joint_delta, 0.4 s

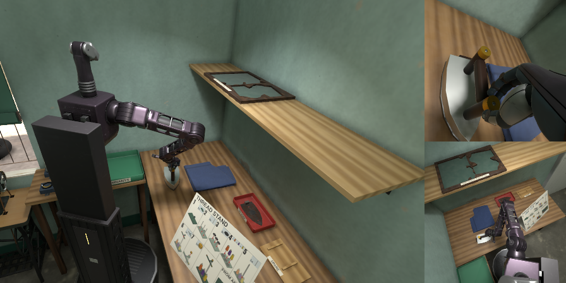R joints 50 73 -118 123 -14 -58 116, 302 -283 137, 0 0 -100, 98 -20 0, 21, tips 11 22 104, 20 55 105, 5 56 106, -9 36 47, -18 36 43. Torso joints 876. Base. Camera -804 -671 1048, 85 12 -51, 19 -98 8

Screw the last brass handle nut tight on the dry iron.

R609558431389343953271508t501496500i500504500m500504500r500498502l501499502 B500500500
